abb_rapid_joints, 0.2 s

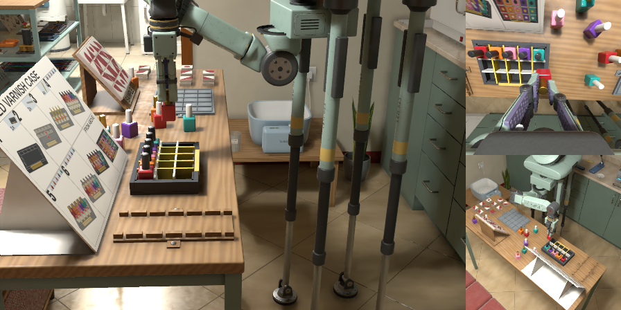R joints 10 118 -75 89 -61 104 -86, 595 320 165, -1 -1 -100, -14 -99 1, 15. Torso joints 574. Base. Camera 737 1594 562, -21 -89 -40, -97 23 1
MoveAbsJ [9.9,117.9,-75.2,88.5,-61.0,104.3,-86.0], vmax, fine, tool0;
g_MoveTo 14.8;
Set_torso [573.6];
Set_base [0.0,0.0,0.0];

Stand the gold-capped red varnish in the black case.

MoveAbsJ [0.1,118.2,-79.6,78.5,-63.6,104.7,-86.8], vmax, fine, tool0;
g_MoveTo 7.1;
